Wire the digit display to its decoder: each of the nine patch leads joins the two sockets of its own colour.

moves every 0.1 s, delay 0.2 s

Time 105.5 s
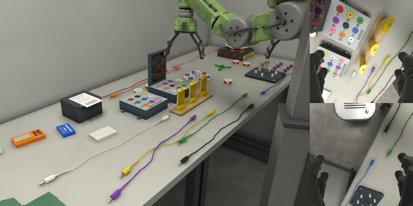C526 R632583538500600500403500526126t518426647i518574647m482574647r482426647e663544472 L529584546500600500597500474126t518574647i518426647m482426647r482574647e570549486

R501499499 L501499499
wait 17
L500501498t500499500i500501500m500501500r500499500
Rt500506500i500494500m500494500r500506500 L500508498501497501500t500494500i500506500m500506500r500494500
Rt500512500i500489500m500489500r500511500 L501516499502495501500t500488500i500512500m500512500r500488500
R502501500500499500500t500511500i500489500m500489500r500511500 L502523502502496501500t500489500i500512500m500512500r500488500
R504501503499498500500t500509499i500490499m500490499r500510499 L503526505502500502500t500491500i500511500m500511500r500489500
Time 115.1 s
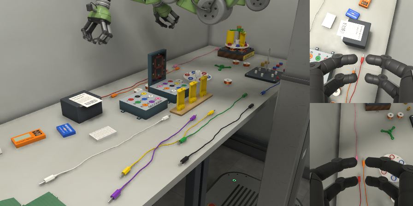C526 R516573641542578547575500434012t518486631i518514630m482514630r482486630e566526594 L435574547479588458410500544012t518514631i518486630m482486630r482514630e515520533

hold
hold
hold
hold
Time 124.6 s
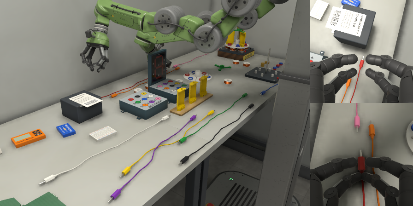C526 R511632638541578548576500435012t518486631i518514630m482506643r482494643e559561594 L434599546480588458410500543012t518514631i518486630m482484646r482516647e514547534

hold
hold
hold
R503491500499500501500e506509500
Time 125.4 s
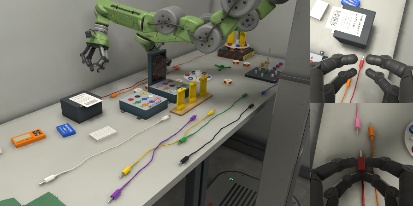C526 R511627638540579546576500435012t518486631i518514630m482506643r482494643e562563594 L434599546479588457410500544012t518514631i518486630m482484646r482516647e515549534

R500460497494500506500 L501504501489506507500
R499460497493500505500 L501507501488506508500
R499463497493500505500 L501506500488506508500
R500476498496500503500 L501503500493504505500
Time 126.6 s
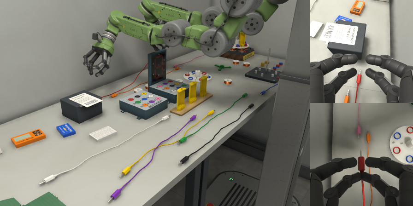C526 R509603635529589535576500435012t518486631i518514630m482506643r482494643e566556596 L433602546460572442416498555012t518514631i518486630m482484647r482516647e521560537

B498468500
B497456500
B497447499
B497441499
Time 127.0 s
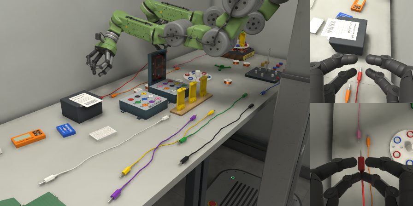C526 R515603642530589535576500435012t518486631i518514630m482506643r482494643e575557605 L438603553461572443416498555012t518514631i518486630m482484646r482516647e529560547

B496440500
B496441500
R500498497500500500500 L500500496500500500500 B497445500
B497452500
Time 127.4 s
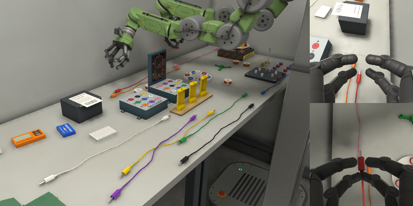C526 R533603663529589534576500435012t518486631i518514630m482506643r482494643e591556625 L456602574460571442416498555012t518514631i518486630m482484646r482516647e546560566

L500500499 B498461500
B498473500
R499499497 B499486500
hold
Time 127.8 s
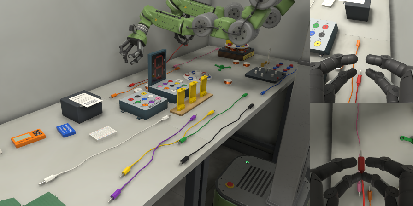C526 R546603678529589534576500435012t518486631i518514630m482506643r482494643e603556638 L469602589460571442416498555012t518514631i518486630m482484646r482516647e558560580

hold
hold
hold
hold
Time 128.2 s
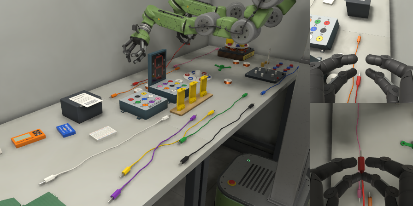C526 R547603679529589534576500435012t518486631i518514630m482506643r482494643e603556639 L470602589460571442416498555012t518514631i518486630m482484647r482516647e558560580

hold
hold
hold
hold
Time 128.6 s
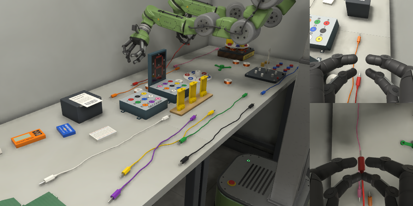C526 R547603679529589534576500435012t518486631i518514630m482506643r482494643e603556639 L470602590460571442416498555012t518514631i518486630m482484646r482516647e558560581

hold
hold
R502498500 L502499501499501501500
R499492496502500498500 L504504503495503503500
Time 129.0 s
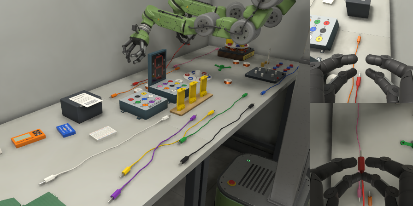C526 R547603679529589534576500435012t518486631i518514630m482506643r482494643e603556639 L470602589460571442416498555012t518514631i518486630m482484646r482516647e558560580

R495485492504500496500 L506510504490505506500
R493483490505500496500 L506514504488507508500
R494485490505500496500 L505515504489507508500
R496487492505500496500 L505516504490506507500
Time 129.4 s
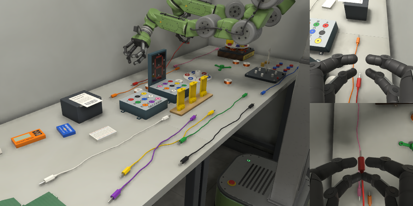C526 R545599677533587538576500435012t518486631i518514630m482506643r482494643e600551637 L471605591453563438420498560012t518514631i518486630m482484646r482516647e563566581

R497490494504500497500 L505517503491505505500
R499494497 L504511502494503503500
R501497499501500500500
hold
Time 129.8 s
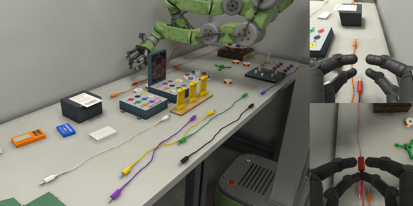C526 R542594674537582543576500435012t518486631i518514630m482506643r482494643e596545635 L472612592443549435425500566012t518514631i518486630m482484647r482516647e566571582

hold
hold
L503505502
L505512504
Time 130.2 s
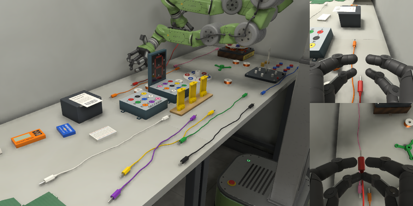C526 R543594674537582544576500435012t518486631i518514630m482506643r482494643e596545635 L472612592442549434425500566012t518514631i518486630m482484647r482516647e566572582

L508518507
L509521509
L508521509501500501500
L507520507
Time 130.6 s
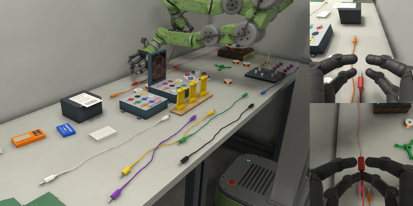C526 R542594674537582544576500435012t518486631i518514630m482506643r482494643e596545635 L474619594442549434425501566012t518514631i518486630m482484647r482516647e566573584

L506517505
L505515504
L504512503
L504510501
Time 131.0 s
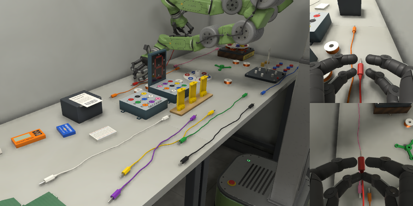C526 R543594674537582544576500435012t518486631i518514630m482506643r482494643e596545635 L476627597442548434425499566012t518514631i518486630m482484647r482516647e566575586

L502505500
hold
L502501499
hold
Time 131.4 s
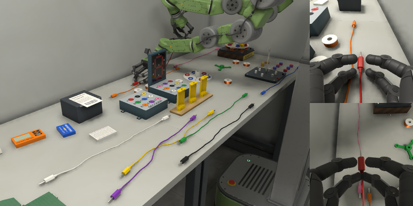C526 R543594674537582544576500435012t518486631i518514630m482506643r482494643e596545635 L477631598442548435425499566012t518514631i518486630m482483647r482516647e566575587

Lm500510499r500490499
Lm500517494r500483494
hold
hold
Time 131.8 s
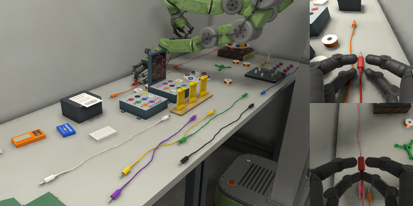C526 R543594674537582544576500435012t518486631i518514630m482506643r482494643e596545635 L477631598442549435425499566011t518513631i518486630m482488646r482508645e566575587

hold
hold
hold
hold
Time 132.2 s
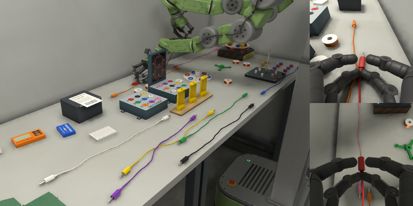C526 R543594674537582544576500435012t518486631i518514630m482506643r482494643e596545635 L477631598442549435425499566012t518514631i518486630m482491645r482506644e566576587

hold
hold
R501490499501500499500 L501491499502500498500
R502482500502500498500e496490499 L501482500505500496500e499498497
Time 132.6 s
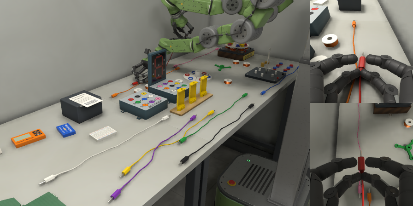C526 R543594674537582544576500435012t518486631i518514630m482506643r482494643e596545635 L477631598442549435425499566012t518514631i518486630m482492645r482506644e566576587

R506479503504500500500 L502476506508499494500
R512484507505499502500 L504477513511499492500
R519496512506499504500 L507484524513498491500e491479509
R524507518506499507500 L511493533514497490500e488476514
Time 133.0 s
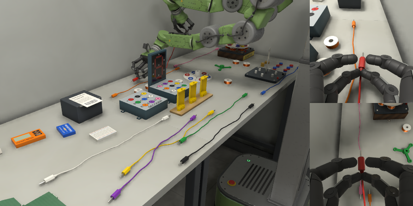C526 R544587675538580547576503435012t518486631i518514630m482506643r482494643e596543634 L478624600446558439425499566012t518514631i518486630m482492645r482506644e567574585

R528516523506499506500e532535503 L516496537515497490500
R530520526506499503500 L520495535515498489500
R531521529504500498500 L527489528515499488500
R531521530503502492500 L534483521514501488500
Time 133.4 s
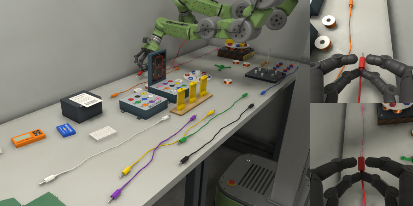C526 R554591683530578555577514437012t518486631i518514630m482506643r482494643e608553634 L483622614459577452422497562012t518514631i518486630m482492644r482506644e564566589

R531520532503503488500 L539479516513502488500
R532520533504502485500 L541477514512503488500
R532521534506502485500 L540478517510502490500
R532523533508502486500 L539481522509501491500
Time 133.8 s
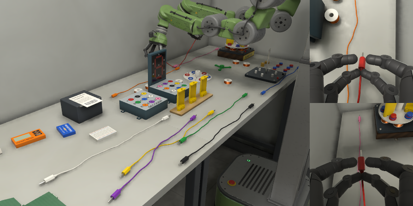C526 R569601699543569558577506436012t518486631i518514630m482506643r482494643e616563640 L501614625475593472423499564012t518514631i518486630m482492644r482506644e569562586

R533523532510501488500 L538484527507501492500
R531522529511500489500 L533487528506500494500
R520514518508500493500 L521492518503499496500
L508496505501500498500
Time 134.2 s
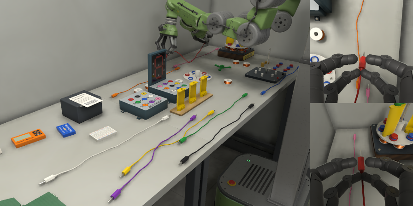C526 R582610711555554564576500435012t518486631i518514630m482506643r482494643e618569643 L515607635484597482424500566012t518514631i518486630m482492645r482506644e573560586

hold
hold
hold
hold
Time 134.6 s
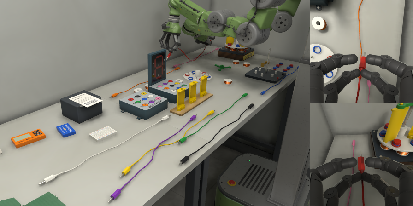C526 R585612715557548566576500435012t518486631i518514630m482506643r482494643e620572643 L519606638486598484424500565012t518514631i518486630m482492645r482506644e574558588

hold
L500500500
R500500499
L500499499
